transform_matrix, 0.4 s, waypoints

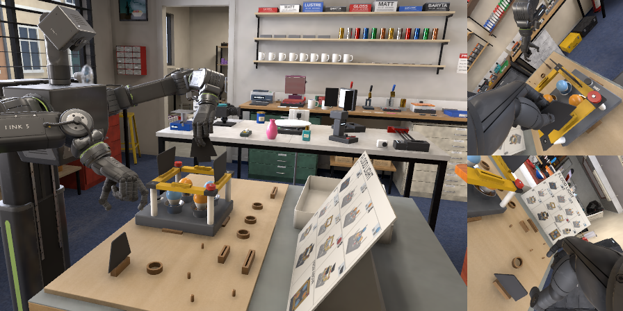R 460 -327 160, 10 -18 -98, 99 14 7, 41, tips 12 3 98, 12 76 99, 5 36 62, -8 34 56, -18 32 50. L 508 49 232, 7 7 -99, 3 100 7, 0, tips 14 -32 105, 20 -44 105, 6 -42 105, -9 -36 47, -18 -35 42. Base. Camera 859 -964 476, -23 94 -26, 97 25 3
right matrix: -0.124 0.987 0.098 0.460 0.974 0.140 -0.178 -0.327 -0.189 0.073 -0.979 0.160; gripper: 0.041; thumb: 0.012 0.003 0.098; index: 0.012 0.076 0.099; middle: 0.005 0.036 0.062; ring: -0.008 0.034 0.056; little: -0.018 0.032 0.050
left matrix: -0.997 0.028 0.073 0.508 0.033 0.997 0.072 0.049 -0.070 0.074 -0.995 0.232; gripper: 0.000; thumb: 0.014 -0.032 0.105; index: 0.020 -0.044 0.105; middle: 0.006 -0.042 0.105; ring: -0.009 -0.036 0.047; little: -0.018 -0.035 0.042
base: 0.000 0.000 0.000

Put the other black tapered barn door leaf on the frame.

right matrix: 0.002 1.000 0.001 0.448 1.000 -0.002 -0.004 -0.338 -0.004 0.001 -1.000 0.142; ring: -0.008 0.034 0.055; little: -0.018 0.032 0.049
left matrix: -0.997 0.027 0.073 0.507 0.032 0.997 0.072 0.049 -0.071 0.074 -0.995 0.231; thumb: 0.014 -0.045 0.099; index: 0.019 -0.038 0.103; middle: 0.005 -0.035 0.101; little: -0.018 -0.035 0.043
